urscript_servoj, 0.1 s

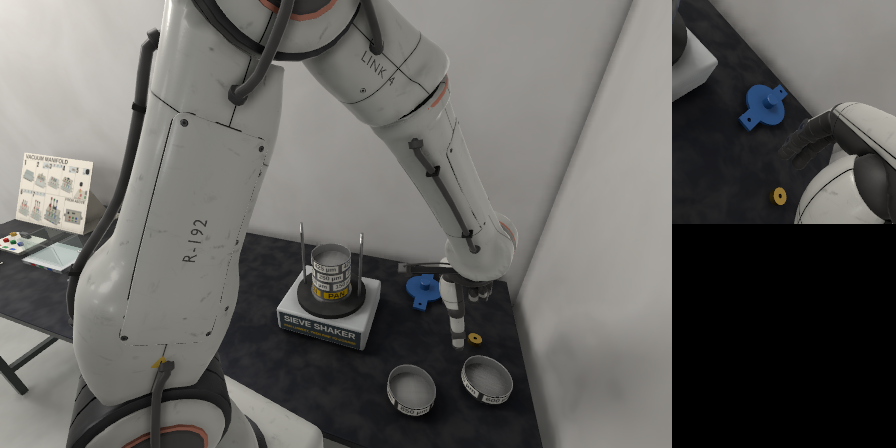R joints 35 17 124 59 24 -116, 536 -239 156, -2 -17 -98, 97 23 -6, 115, tips 21 -2 177, 34 134 178, 9 134 178, -14 57 94, -30 55 85. Torso joints 583. Base. Camera -13 -227 671, 77 39 -50, 45 -89 0
servoj([0.6047, 0.3035, 2.1573, 1.0252, 0.4247, -2.0226])
rq_move(41)
set_thumb([0.021, -0.002, 0.177])
set_index([0.034, 0.134, 0.178])
set_middle([0.009, 0.134, 0.178])
set_ring([-0.014, 0.057, 0.094])
set_little([-0.030, 0.055, 0.085])
set_torso([0.583])
set_base([0.000, 0.000, 0.0000])

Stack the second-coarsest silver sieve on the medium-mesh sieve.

servoj([0.6961, 0.3876, 2.1229, 1.1890, 0.4578, -2.2975])
rq_move(40)
set_index([0.033, 0.133, 0.178])
set_little([-0.030, 0.055, 0.084])
